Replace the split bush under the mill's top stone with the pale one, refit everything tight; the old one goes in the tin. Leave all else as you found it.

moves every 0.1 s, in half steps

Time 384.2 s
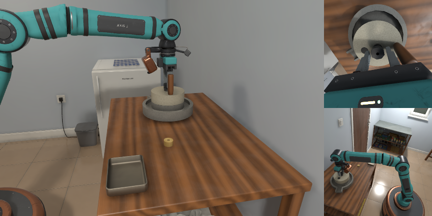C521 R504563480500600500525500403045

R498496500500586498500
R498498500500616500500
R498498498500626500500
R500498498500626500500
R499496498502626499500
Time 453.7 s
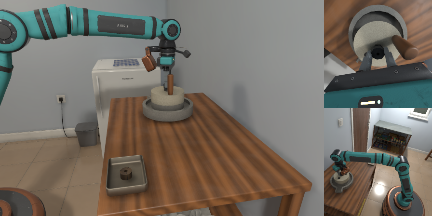C521 R504563480500600500483500401034

R498498498500566500500
R498498498500604500500
R497498499502622499500
R497498499502626499500
R497498500500626500500
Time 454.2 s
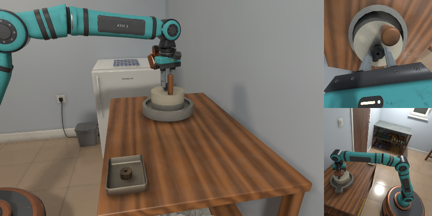C521 R504563480500600500417500444034

R497498500500626500500
R498498499501626498500
R498498499501626498500
R498498500500626498500
R498498500500626500500
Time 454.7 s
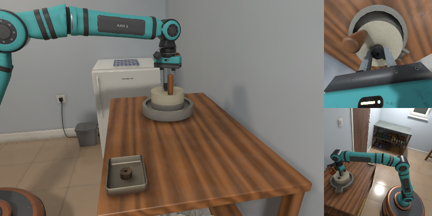C521 R504563480500600500408500538034

R498498501500626500500
R497498499499626498500
R499498498499626498500
R498498499500626500500
R498498499500626500500
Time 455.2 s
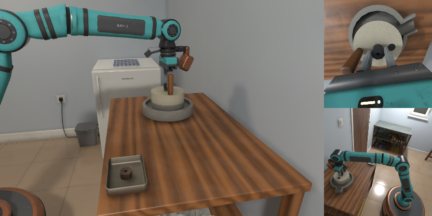C521 R504563480500600500471500596034

R498498499500626500500
R498498500500626500500
R498498500500626500500
R498498499500626500500
R499498498500626500500
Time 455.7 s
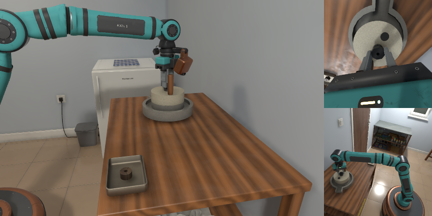C521 R504563480500600500570500571034

R499498498500628500500
R498498499500628500500
R498498499500626500500
R498498499500626500500
R498498498500626500500
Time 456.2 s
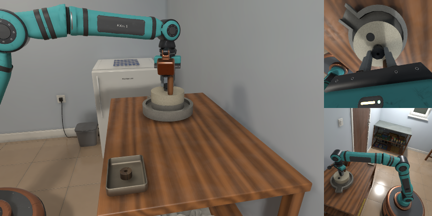C521 R504563480500600500598500481034

R498498498500626500500
R498498499500626500500
R497498499500602500500
R499498498500562500500
hold
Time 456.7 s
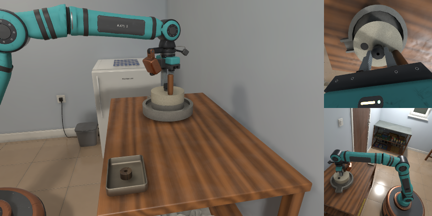C521 R504563480500600500558500419034

hold
hold
R498498499500500500511
hold
hold
hold
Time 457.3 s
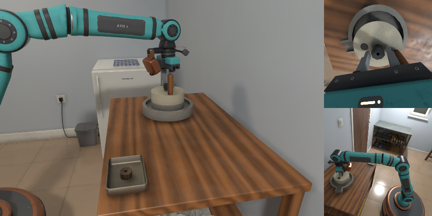C521 R504563480500600500558500418045

R498496499500492500500
R498496499500456500500
R498496499500414500500
R498498499500384500500
R497498500500376500500
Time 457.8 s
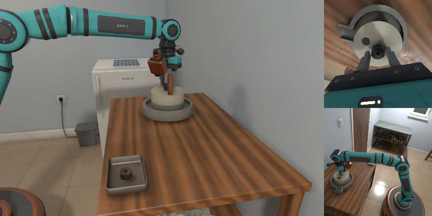C521 R504563480500600500591500458045

R497498499500374500500
R497498499500374500500
R498496498500374500500
R498496498500374500500
R498496500500374498500
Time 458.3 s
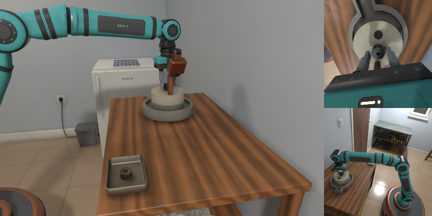C521 R504563480500600500586501552045

R498498499501374498500
R498498499500374500500
R499498499500374500500
R499498498500374500500
R497496499500374500500
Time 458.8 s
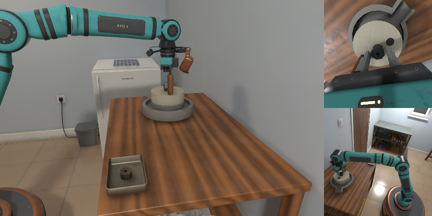C521 R504563480500600500505500600045

R498496498500374500500
R498498500500374500500
R499498498502374500500
R498498499500374500500
R500496497500374500500
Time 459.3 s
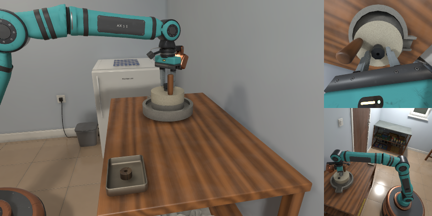C521 R504563480500600500420500559045

R499498499500374500500
R499496498500374500500
R497498499500374500500
R498496500500374500500
R498498500500374502500
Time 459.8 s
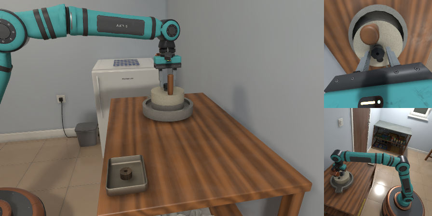C521 R504563480501600500406500466045

R500496500500374502500
R499498497500374500500
R498498499500374500500
R497498497500380500500
R500496500500416500500
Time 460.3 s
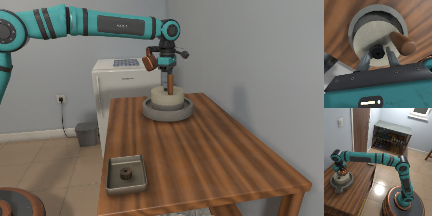C521 R504563480500600500474500403045

hold
hold
R498498498500500500460
R498498498500500500460
R498498498500500500460
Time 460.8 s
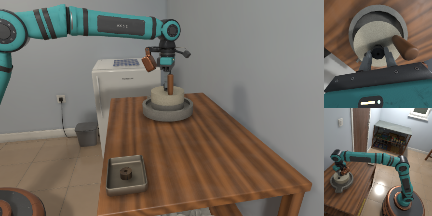C521 R504563480500600500483500401034

R498498498500500500490
R498498498500508500490
R498498498500544500490
R498498498500586500500
R498498499500616500500
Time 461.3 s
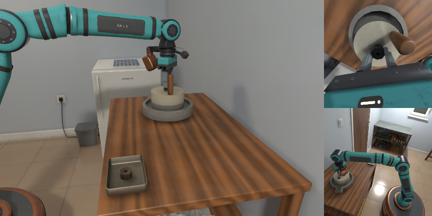C521 R504563480500600500461500408034

R497498499500624500500
R497498499500626500500
R497498500500626500500
R498498499500626500500
R498498499500626500500
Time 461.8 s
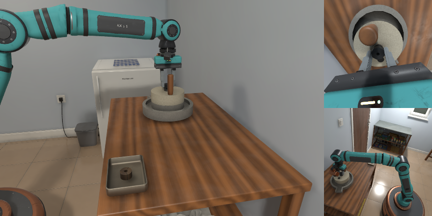C521 R504563480500600500401500490034

R498498500500626500500
R498498500500626500500
R498498500500626500500
R498498501502626499500
R499498498502628499500
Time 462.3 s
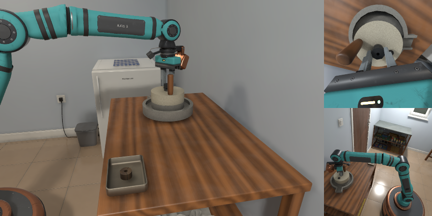C521 R504563480500600500429500570034

R499498499501628499500
R498498499501626498500
R498498499501626498500
R498498500500626498500
R498498500500626500500
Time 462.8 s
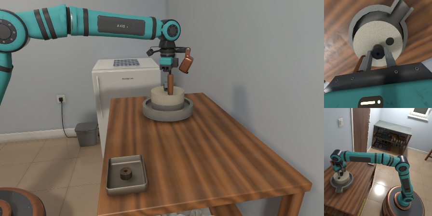C521 R504564480500600500529500596034

R500498498500626500500
R499498498500626500500
R499498498500626500500
R499498499500626500500
R498498499500626500500
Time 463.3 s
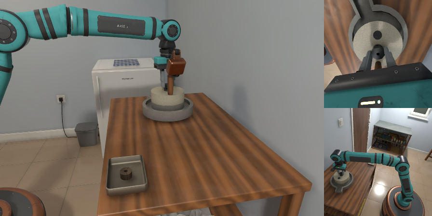C521 R504564480500600500596500529034

R498498499500626500500
R498498498500626500500
R498498498500626500500
R498498498500628500500
R497498499500620500500
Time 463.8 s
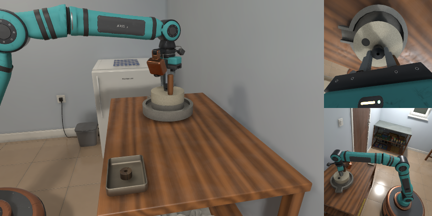C521 R504564480500600500583500445034

R499498498500584500500
hold
hold
hold
hold
R498498499500500500511
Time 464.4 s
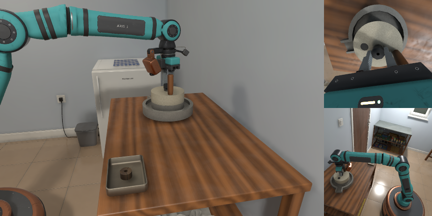C521 R504564480500600500558500418034

hold
hold
hold
R498496499500476500500
R498496499500434500500
R498496499500396500500
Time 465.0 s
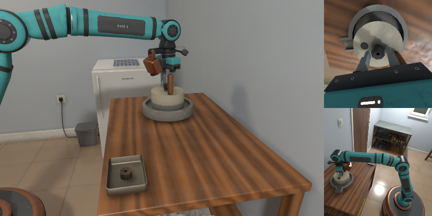C521 R504564480500600500569500428045

R499498499500378500500
R497498500499374498500
R497498499499374498500
R498496499500374500500
R498496498500374500500
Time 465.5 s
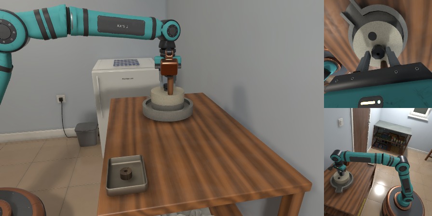C521 R504564480500600500599500515045

R498498498500374500500
R498498499501374498500
R498498499500374500500
R499498499500374500500
R497498500500374500500
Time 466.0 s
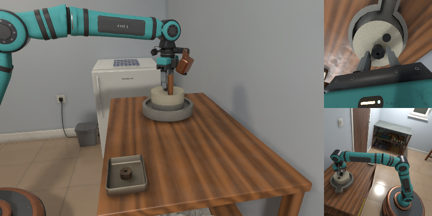C521 R504564480500600500542500591045

R497496499500374500500
R498496499500374500500
R500496498500374500500
R498498498502374500500
R498498499502374501500
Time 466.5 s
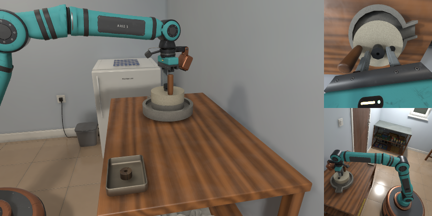C521 R504564480500600499448500585045

R498498499500374500500
R499496499500374500500
R499496498500374500500
R499496498500374500500
R500498498500374500500
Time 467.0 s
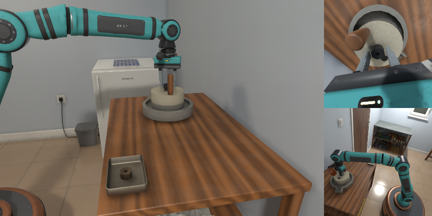C521 R504564480500600500401500514045

R498498500500374500500
R498498500500374500500
R498496499500374500500
R498498499500374500500
R499498499499374501500
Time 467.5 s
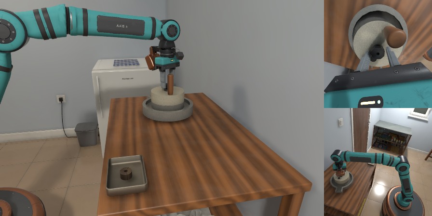C521 R504564480501600500441500419045

R499498498498398501500
R499496498500440500500
R498496499500478500500
R498496498500496500500
R498498500500500500460
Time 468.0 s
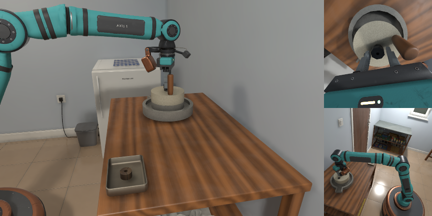C521 R504564480500600500483500401045

R500498500500500500460
R498498498500500500465
hold
R498498498500524500500
R498498498500566500500
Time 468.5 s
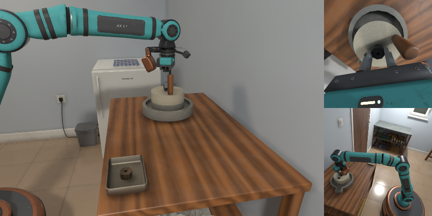C521 R504564480500600500476500403034

R498498498500604500500
R497498499500622500500
R499498498500626500500
R499498498500626500500
R498498499500626500500
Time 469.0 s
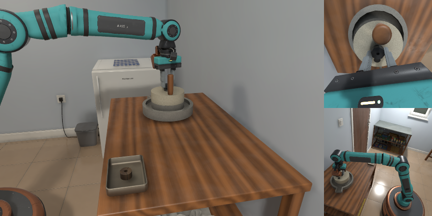C521 R504564480500600500408500461034

R498498499500626500500
R498498499500626500500
R498498498500626500500
R498498498500626500500
R498498499500626500500
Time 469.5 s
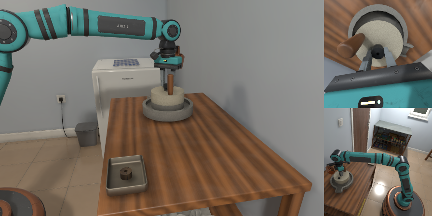C521 R504564480500600500417500555034

R497498499500626500500
R499498498500626500500
R498498499500626500500
R498498499501628498500
R498498499501628498500
